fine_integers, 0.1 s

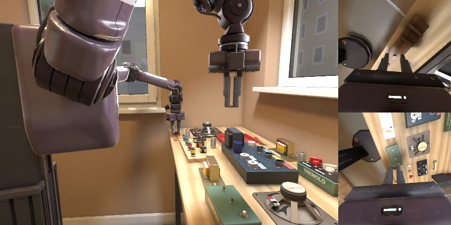R 404 -176 291, 0 0 -100, 90 -44 0, 9. L 505 513 41, 0 -1 -100, 97 26 0, 32. Base. Camera 120 -562 338, 30 94 -15, 95 -31 -2
40430,-17649,29070,26641,16607,-74,943,50478,51280,4106,19070,24897,-44,3152,0,0,0

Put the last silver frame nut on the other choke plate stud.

40446,-17678,29059,26658,16616,-57,747,50577,51154,4177,19077,24897,-47,3152,1,-5,-1
